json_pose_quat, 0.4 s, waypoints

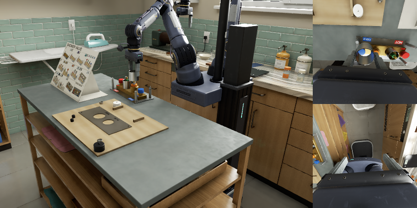R 349 -81 366, 0 0 -100, 0 -100 0, 110. L 201 448 163, 0 1 -100, 100 -7 0, 55. Base. Camera -947 1272 563, 70 -60 -38, -65 -76 1
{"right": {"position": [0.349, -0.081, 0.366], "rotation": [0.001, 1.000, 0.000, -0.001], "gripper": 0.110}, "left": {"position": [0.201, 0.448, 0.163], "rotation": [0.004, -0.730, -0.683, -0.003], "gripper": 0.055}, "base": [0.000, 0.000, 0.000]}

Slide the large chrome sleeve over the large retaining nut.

{"right": {"position": [0.348, -0.081, 0.366], "rotation": [0.000, 1.000, 0.000, -0.001]}, "left": {"position": [0.257, 0.408, 0.132], "rotation": [-0.002, -0.731, -0.682, -0.002], "gripper": 0.045}, "base": [0.001, 0.000, 0.000]}
